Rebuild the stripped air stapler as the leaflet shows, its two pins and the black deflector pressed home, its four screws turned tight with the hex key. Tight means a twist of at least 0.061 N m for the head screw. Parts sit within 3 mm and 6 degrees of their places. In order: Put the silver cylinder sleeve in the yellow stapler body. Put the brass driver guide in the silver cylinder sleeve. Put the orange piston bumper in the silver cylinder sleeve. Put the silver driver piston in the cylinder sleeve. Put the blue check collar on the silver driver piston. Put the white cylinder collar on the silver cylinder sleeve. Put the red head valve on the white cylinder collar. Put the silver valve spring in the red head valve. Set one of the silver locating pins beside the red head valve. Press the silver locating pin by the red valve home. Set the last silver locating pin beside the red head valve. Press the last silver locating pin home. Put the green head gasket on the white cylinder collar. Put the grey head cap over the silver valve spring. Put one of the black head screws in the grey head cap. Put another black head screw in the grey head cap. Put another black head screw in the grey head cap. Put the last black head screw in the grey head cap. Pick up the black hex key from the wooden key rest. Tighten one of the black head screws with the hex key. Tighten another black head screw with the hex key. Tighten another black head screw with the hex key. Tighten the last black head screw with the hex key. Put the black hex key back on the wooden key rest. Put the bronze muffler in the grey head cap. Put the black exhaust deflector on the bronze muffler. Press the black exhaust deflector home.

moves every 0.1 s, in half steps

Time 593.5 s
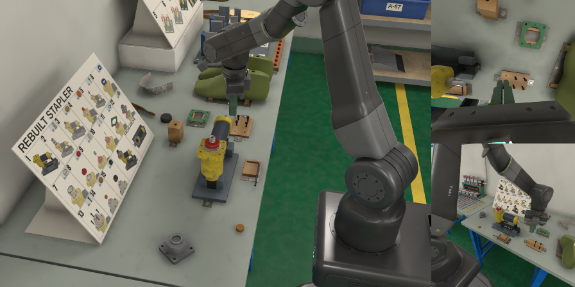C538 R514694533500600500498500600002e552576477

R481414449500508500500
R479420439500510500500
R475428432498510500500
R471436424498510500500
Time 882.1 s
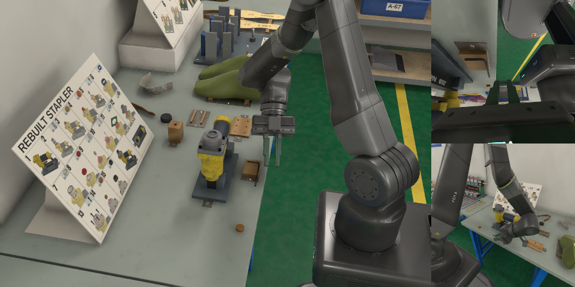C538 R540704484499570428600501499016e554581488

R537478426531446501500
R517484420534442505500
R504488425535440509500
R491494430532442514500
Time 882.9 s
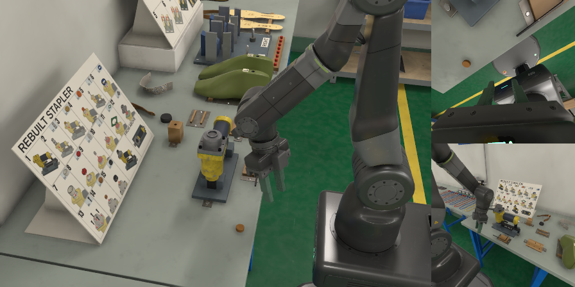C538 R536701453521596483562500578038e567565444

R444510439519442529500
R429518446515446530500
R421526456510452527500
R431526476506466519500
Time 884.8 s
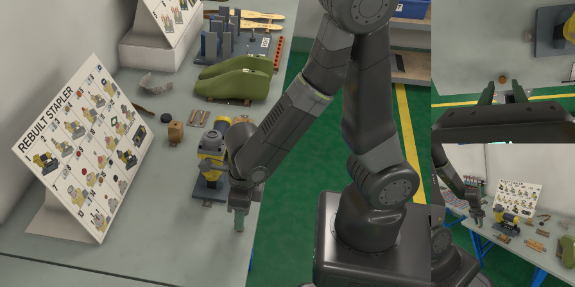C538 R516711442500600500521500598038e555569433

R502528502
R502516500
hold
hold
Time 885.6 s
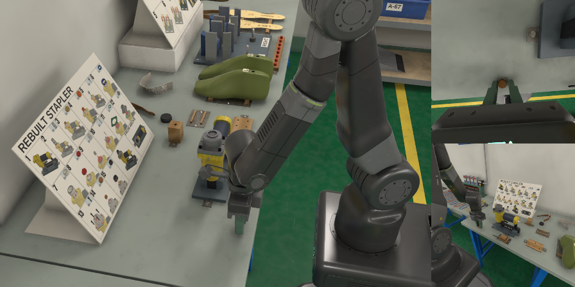C538 R516715442500600500522500598023e550571432

hold
hold
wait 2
R502478500
R500452502
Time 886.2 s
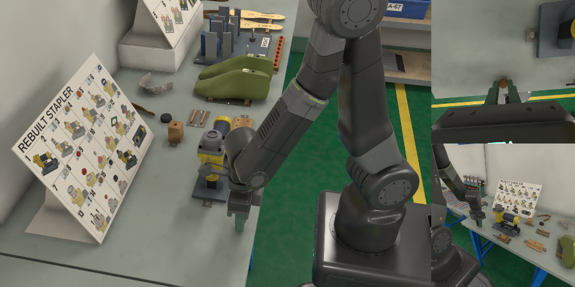C538 R516712442500600500521500598019e552570433

R501428504
R497414507
R494406511
R492404518
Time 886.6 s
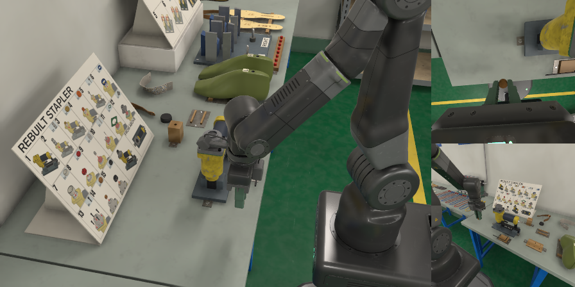C538 R515693444500600500521500598019e573564438

R489406525500500500500
R484410532
R479418544
R473424553
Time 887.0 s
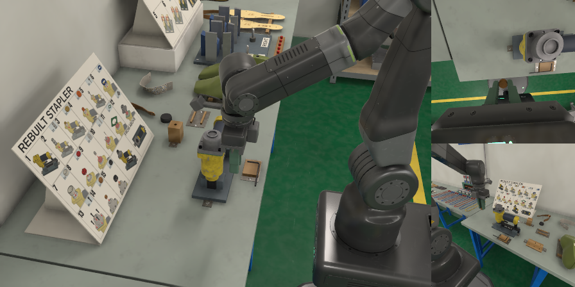C538 R512673452500600500521500598019e587563441

R467436565
R462450572
R460470578
R461490576
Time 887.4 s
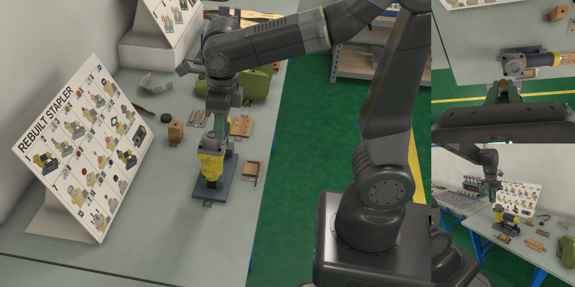C538 R504664466500600500521500598019e583563442

R472508557
R481518537
R491514516
hold
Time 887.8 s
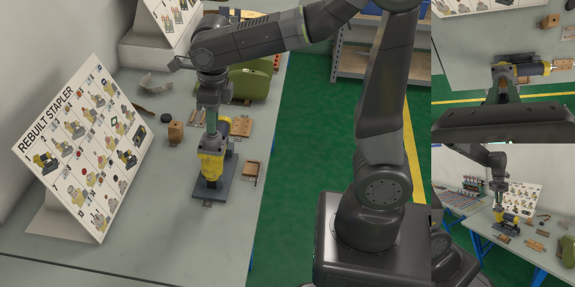C538 R499666475500600500521500598019e575564444

R502500500
hold
R502500500
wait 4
R502506500
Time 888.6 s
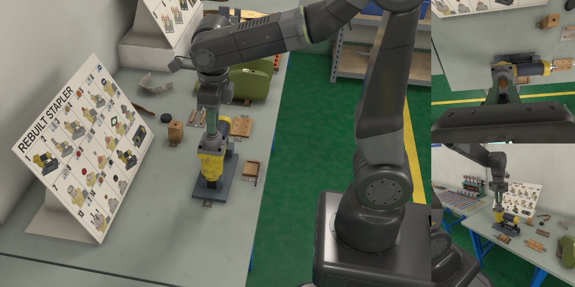C538 R500667475500600500521500598019e575564444

R500512500
R500512500
R502510500
R502506500
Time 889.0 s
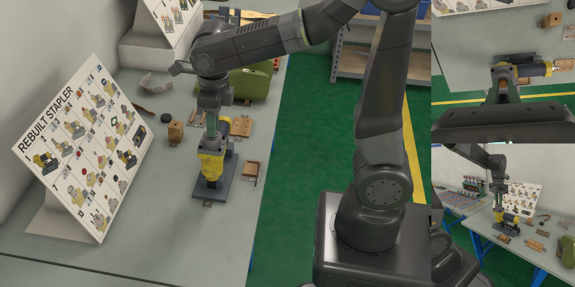C538 R500669475500600500521500598019e573564444

R500504500
hold
hold
R500500500500500500509
hold
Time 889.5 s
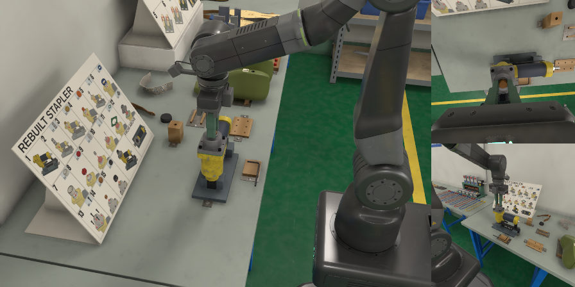C538 R500670475500600500521500598019e573564444

hold
hold
hold
R502498500
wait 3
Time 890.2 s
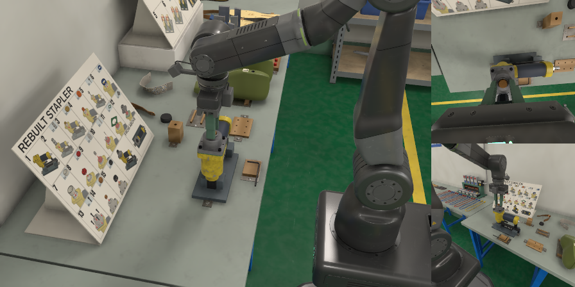C538 R500669475500600500521500598028e573564444

R499478504
R494456511500500502526
R485460536
R473478565
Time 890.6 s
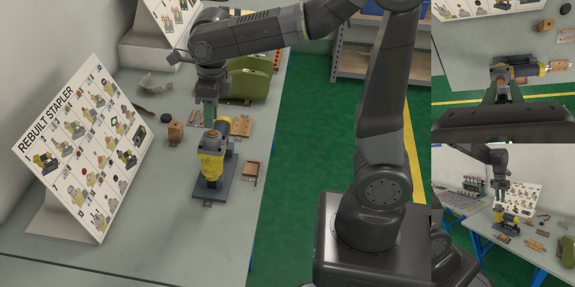C538 R498663477499600500521500598028e574564445

R461502584
R456520591
R457532593
R459538593
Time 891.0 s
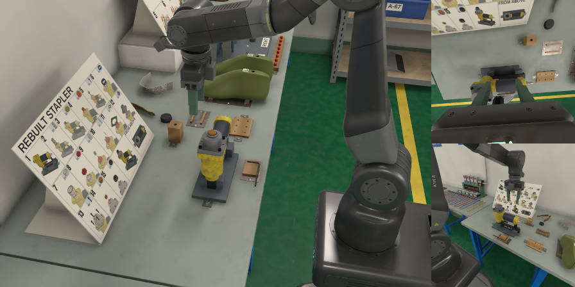C538 R489666499500600500522500598054e559568454

R460544591
R460546589
R460548587
R461550584
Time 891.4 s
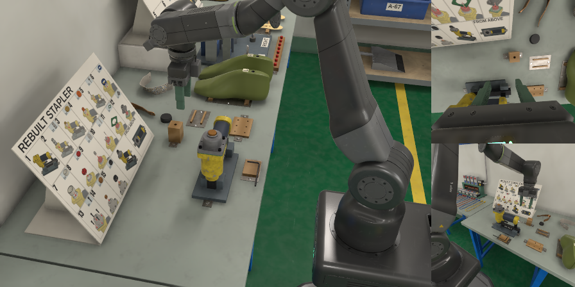C538 R479676519500600499521500598054e544577466

R463552584
R463556582
R464558579
R466560577
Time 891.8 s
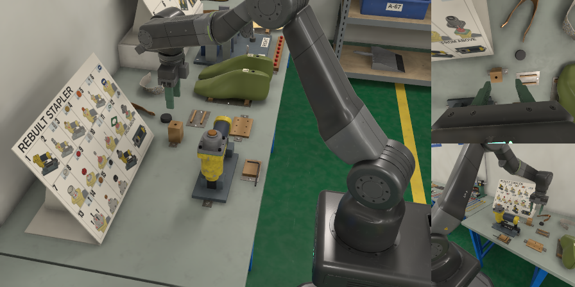C538 R472688535500600500521500598054e531590480

R467564575
R469566566
R477558546
R487542525
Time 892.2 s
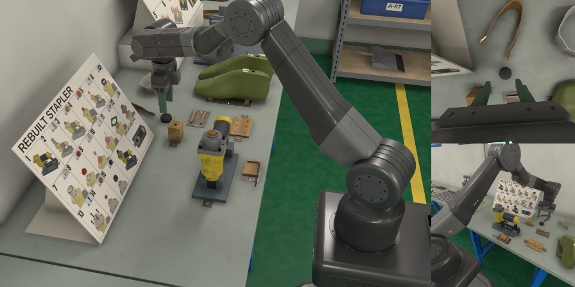C538 R464704552500600499521501598054e521605491

R496520509
hold
R502498498
hold
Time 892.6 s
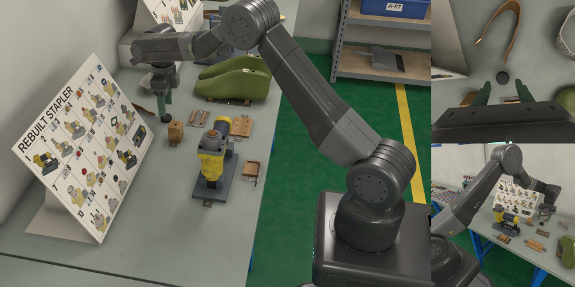C538 R463706554500600500521500598054e520607492

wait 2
R501498496
R501496496
R501496496
hold
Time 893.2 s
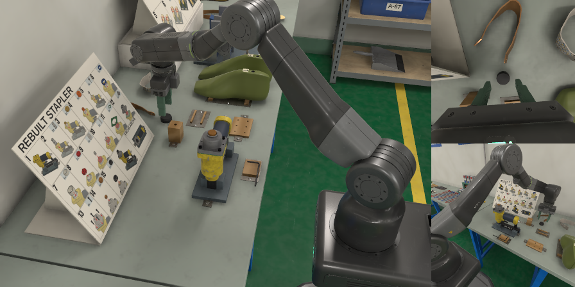C538 R463706553500600500521500598054e520606492

hold
hold
R502518498
R502536498
R502540498
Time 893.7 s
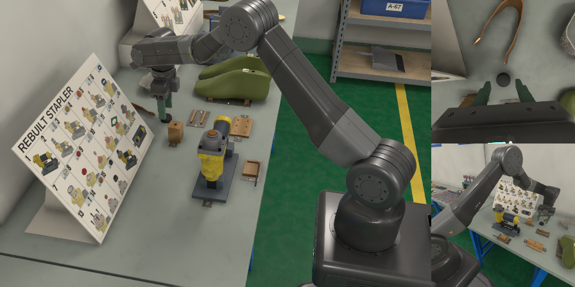C538 R463711553500600500521500598054e519608493

R502532498
R502518498
hold
hold
R502498498500500500476
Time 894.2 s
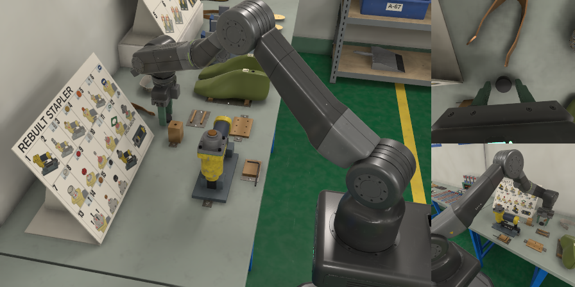C538 R463715553500600500521500598054e518610494

hold
hold
hold
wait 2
R500496498500500500494
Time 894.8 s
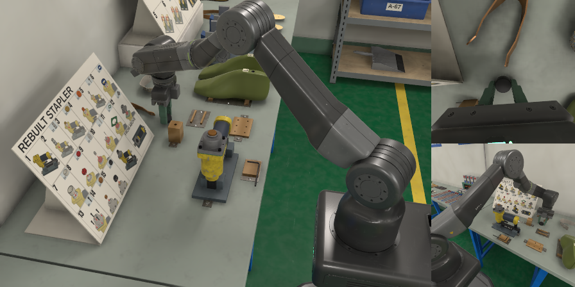C538 R463715553500600500521500598035e518610494

hold
R502498498
hold
hold
R502472498
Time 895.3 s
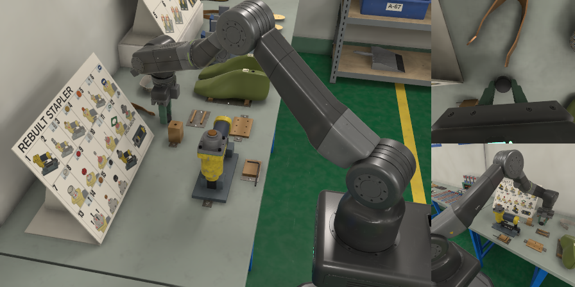C538 R463715553500600500521500598035e518611494

R505442493
R511418477
R518408461
R525408445
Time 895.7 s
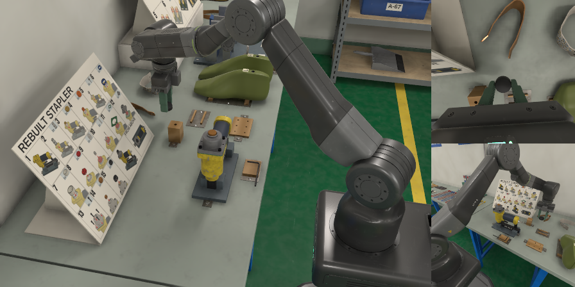C538 R465702550500600500522500598035e524600488

R531414434
R537424424
R539432418
R540438413
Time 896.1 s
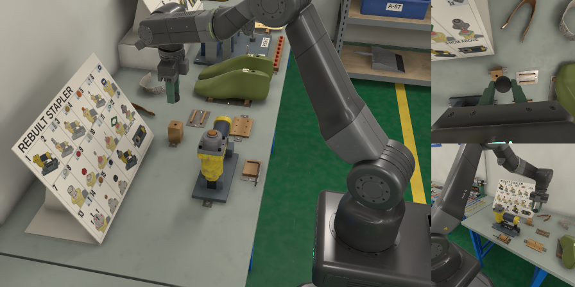C538 R473682533500600500522500598035e535585475

R540442409
R542448409
R545452406
R545458404
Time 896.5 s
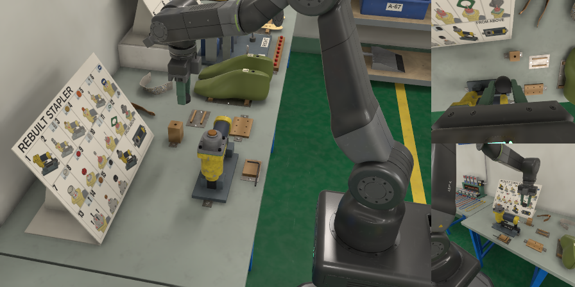C538 R481672516500600500521500598035e549573462

R545462404
R546466402
R546472402
R546482402
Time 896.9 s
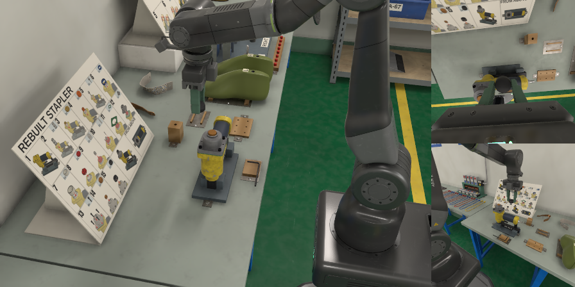C538 R491664494500600500521500598035e565566450

R545492406
R534506429
R521518455
R509516477
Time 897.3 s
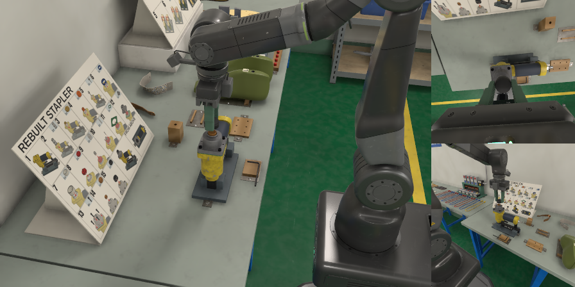C538 R499665476500600500521500598035e575564444

hold
hold
hold
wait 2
R500500502
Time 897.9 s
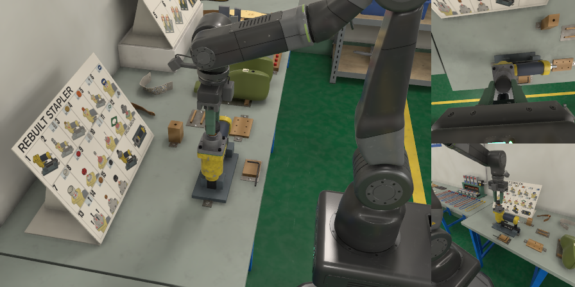C538 R500665475500600500521500598035e576564444

hold
hold
R500500500
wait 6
R502506500
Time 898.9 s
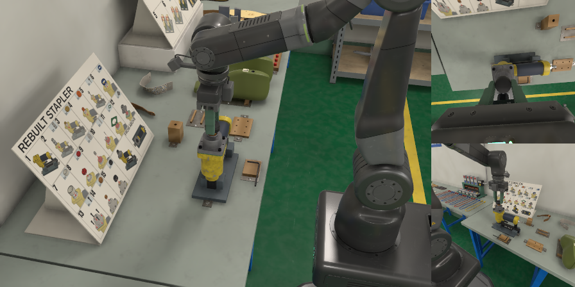C538 R499666475500600500521500598035e575564444

R502512500
R500518500
R500518500
hold
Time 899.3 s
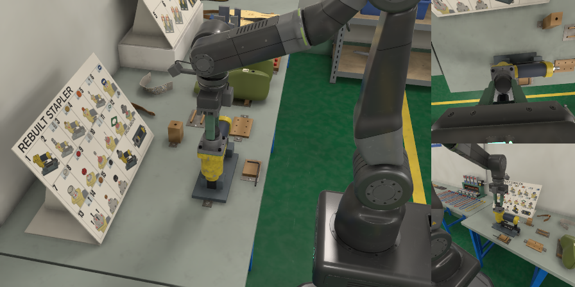C538 R499669475500600500521500598035e573564444

R502502500
hold
hold
R500498500500500500510
R500498500500500500507
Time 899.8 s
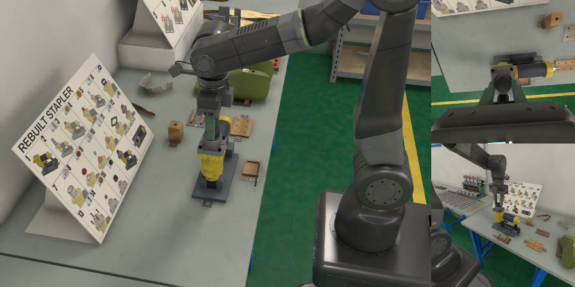C538 R499669475500600500521500598035e573564444

hold
hold
R502498500
R500486500
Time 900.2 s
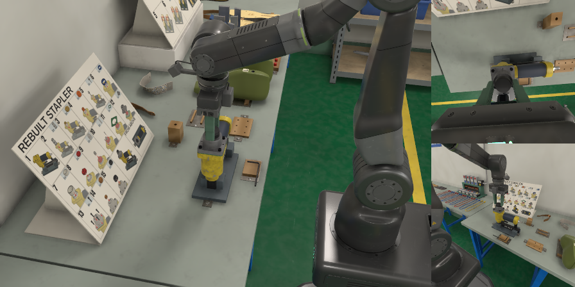C538 R500669475500600500521500598042e573564444

R500476500500500500478
R500482500
hold
hold
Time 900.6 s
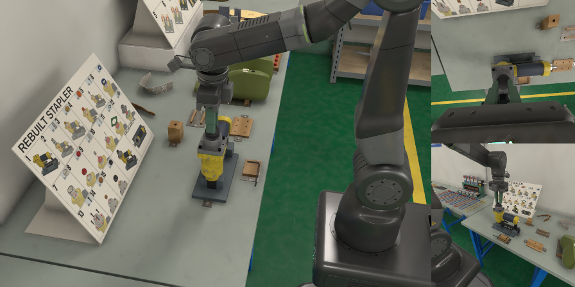C538 R499666475500600500521500598020e575564444

R502502500
R502510500
R502520500
R500524500
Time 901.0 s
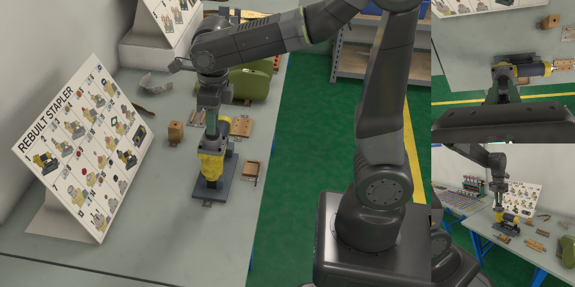C538 R499667475499600500521500598020e574564444

R500532500
R500534500
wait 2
R502522500
R502512500
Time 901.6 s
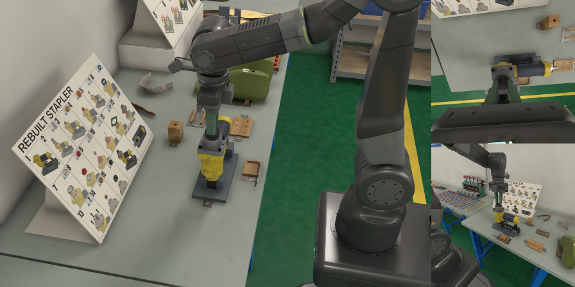C538 R499667475500600500521500598020e574564444

R502502500
R500494500500500500522
R500492500
hold
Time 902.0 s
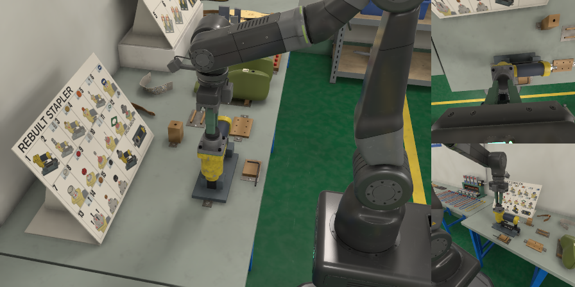C538 R499666475500600500521500598020e575564444

hold
hold
R502500500
R502502500
R502512500
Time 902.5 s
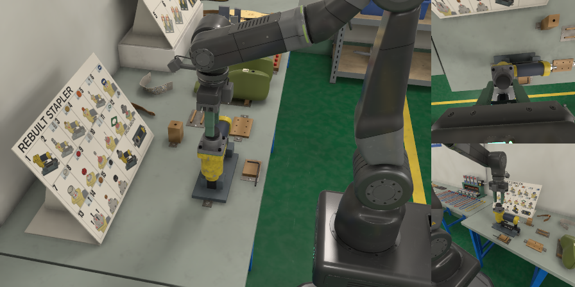C538 R499666475500600500521500598042e575564444

R502524500
R502518500
hold
hold
R502498500500500500488
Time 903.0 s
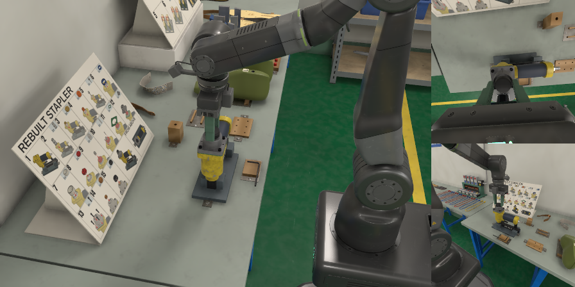C538 R500670475500600500521500598042e573564444

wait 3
R500500500
hold
R500500500500500500495
hold
hold
R500498500
R500496500
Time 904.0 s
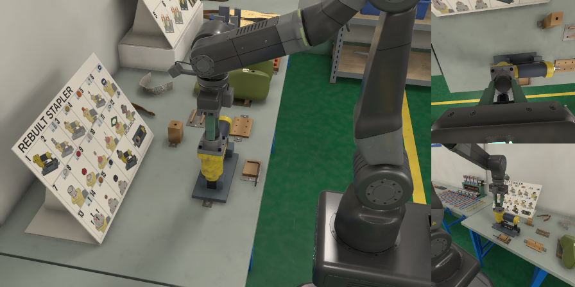C538 R500670475500600500521500598034e573564444

hold
hold
R500496500500500500517
hold
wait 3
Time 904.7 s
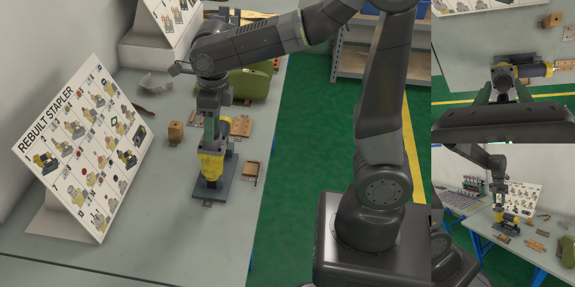C538 R499669475500600500521500598051e573564444

hold
R502488500
R502468500
R502446500
